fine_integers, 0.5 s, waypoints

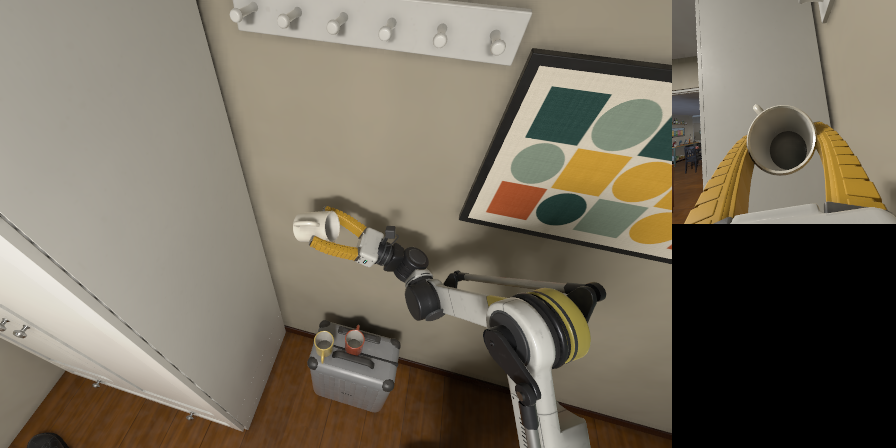R 765 50 1333, 67 67 31, 69 -72 6, 75. Camera 271 281 2002, 55 -32 -77, -49 -87 1
76462,4980,133259,-14349,-6522,-20221,7501

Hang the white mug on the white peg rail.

85423,12437,150517,-12150,-1133,-19606,6328
